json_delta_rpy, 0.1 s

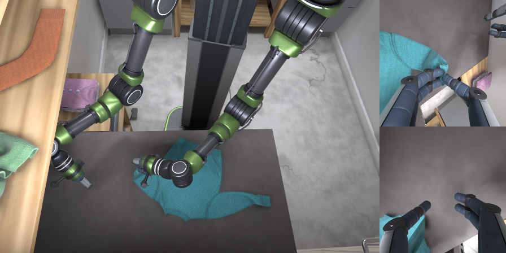R 563 -425 139, 6 10 -99, -51 -85 -12, 45, tips 0 -32 146, 12 31 147, -12 30 146. L 476 -216 171, -11 -49 -87, -19 -84 50, 0, tips 0 6 143, 12 -7 145, -12 -7 145. Base. Camera 734 -39 1186, -42 -1 -91, -17 98 7

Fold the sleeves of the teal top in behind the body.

{"left": {"position": {"x": 4.2, "y": 8.9, "z": 8.0}, "rotation": {"roll": 0.0, "pitch": 0.0, "yaw": 0.8}}}
